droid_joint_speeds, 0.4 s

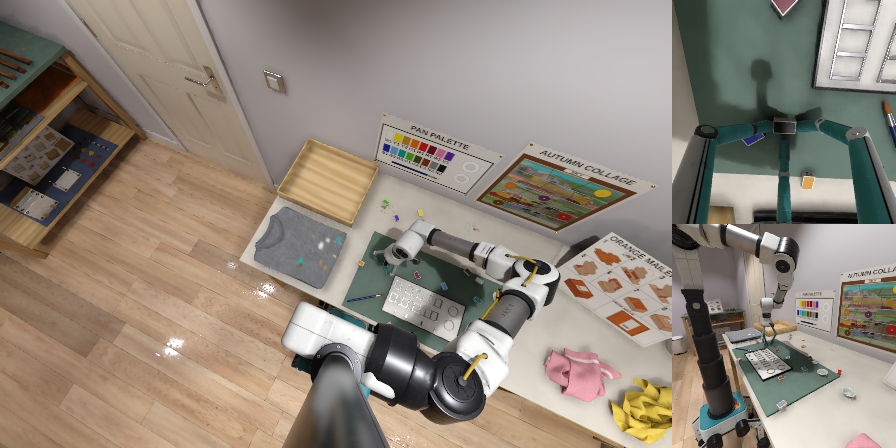R joints 71 32 -115 97 -111 51 101, 378 -51 822, -1 13 -99, -89 46 7, 27, tips 0 -22 199, 18 13 199, -14 8 197. Torso joints 541. Base. Camera 26 15 2040, 33 15 -93, 40 -92 0

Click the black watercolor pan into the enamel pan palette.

[0.05, 0.05, 0.01, 0.10, 0.01, 0.04, 0.02, 0.93, 0.000, 0.000, 0.000, 0.001, -0.003, -0.001, 0.000, 0.000, 0.000, 0.000, 0.000, 0.000, 0.000]
